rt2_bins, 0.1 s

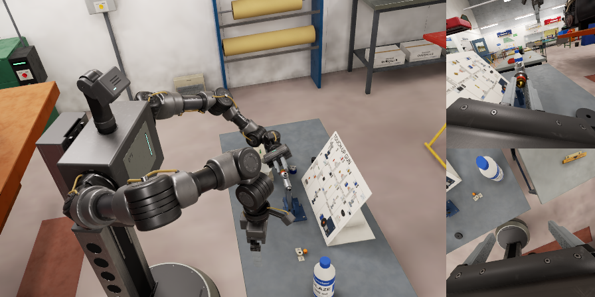R 554 -258 1075, 0 0 -100, 0 -100 0, 110. L 579 279 878, 27 -96 0, -86 -25 -44, 19. Base. Camera 681 -961 1967, -21 77 -61, 98 17 -12

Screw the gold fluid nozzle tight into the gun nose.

0 128 128 128 128 128 128 0 128 128 128 128 128 128 189 128 128 128
